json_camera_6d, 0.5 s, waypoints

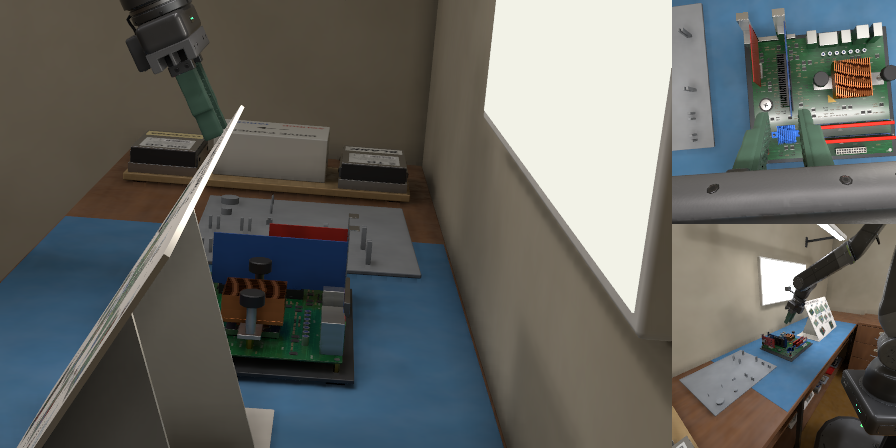R -128 -104 1162, 38 89 26, -1 28 -96, 25. Base. Camera 1171, 7 -96 -26
{"arm": {"position": [-0.128, -0.104, 1.162], "rotation": [0.926, -0.360, -0.110, -0.005, 0.280, -0.960], "gripper": 0.025}, "base": [0.000, 0.000, 0.000]}

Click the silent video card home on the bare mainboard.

{"arm": {"position": [-0.135, -0.109, 1.160], "rotation": [0.922, -0.369, -0.116, -0.005, 0.289, -0.957], "gripper": 0.025}, "base": [0.000, 0.000, 0.000]}
